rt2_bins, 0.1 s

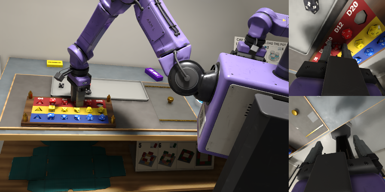R 357 19 1114, 0 0 -100, 0 -100 0, 94. L 258 610 891, 0 -1 -100, -68 -73 0, 33. Base. Camera -661 319 1519, 86 3 -50, 15 -97 19

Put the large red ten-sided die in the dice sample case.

0 128 128 128 128 128 128 0 128 128 131 128 128 128 143 128 128 128
